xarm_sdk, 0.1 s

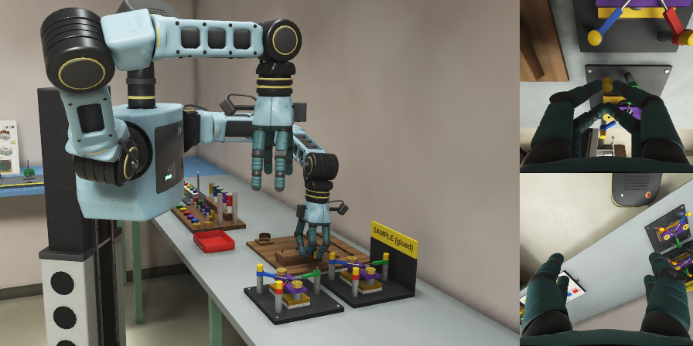R 389 -271 381, 0 0 -100, 0 100 0, 112, tips 19 -66 131, 19 66 131, -19 66 131, -19 -66 131. L 430 132 101, -9 -5 -99, 52 -85 -1, 9, tips 18 13 130, 19 -11 130, -19 -6 128, -19 6 128. Base. Camera 509 -1156 566, -16 97 -20, 99 16 1
right.set_servo_cartesian([389.4, -271.3, 381.0, -180.0, -0.1, -180.0])
right.set_gripper_position(850)
right.move_thumb(18.6, -65.9, 131.2)
right.move_index(18.6, 65.7, 131.2)
right.move_middle(-18.6, 65.7, 131.2)
right.move_ring(-18.6, -65.7, 131.2)
left.set_servo_cartesian([430.0, 132.2, 100.7, -179.6, 6.0, 31.6])
left.set_gripper_position(66)
left.move_thumb(18.3, 13.4, 130.2)
left.move_index(18.6, -11.4, 130.4)
left.move_middle(-18.6, -5.8, 128.1)
left.move_ring(-18.6, 5.9, 128.1)
base.move(0.0, 0.0, 0.0)

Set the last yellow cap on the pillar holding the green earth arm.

right.set_servo_cartesian([389.4, -271.5, 380.9, -180.0, -0.1, -180.0])
left.set_servo_cartesian([433.8, 86.2, 106.0, -180.0, 6.1, 31.6])
left.set_gripper_position(0)
left.move_thumb(18.3, 3.8, 126.4)
left.move_index(18.6, 3.3, 123.8)
left.move_middle(-18.6, 3.0, 123.8)
left.move_ring(-18.6, -2.9, 123.8)
base.move(0.1, -0.1, 0.0)
